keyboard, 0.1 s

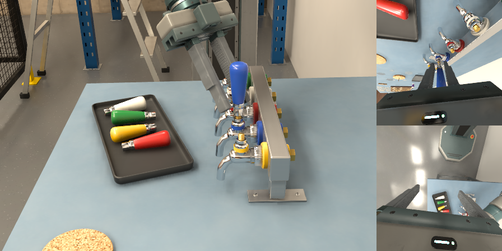R -165 110 1112, 0 100 0, 99 0 -11, 128. L 61 352 716, 38 77 -52, 80 0 60, 30. Camera 471, -2 48 87, 100 4 0

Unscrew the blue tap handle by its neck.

L> d1 f1 e8
